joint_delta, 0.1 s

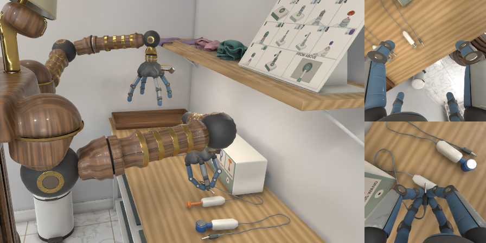R joints 9 97 -108 87 86 -96 -75, 704 -13 874, 12 -42 -90, -86 40 -30, 18, tips 0 -18 176, 17 0 175, 4 19 176, -19 -4 176. L joints 70 110 -79 97 111 -98 120, 638 451 1147, 0 0 -100, 0 -100 0, 195, tips 0 110 179, 110 0 179, 0 -110 179, -110 0 179. Torso joints 224. Base. Camera 27 -926 1559, 48 81 -34, 87 -49 5

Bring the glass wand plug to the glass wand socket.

R497514482528458530425485t500500500i500500500m497496498r504504498 L500501501499501499500500 T499 B500500500
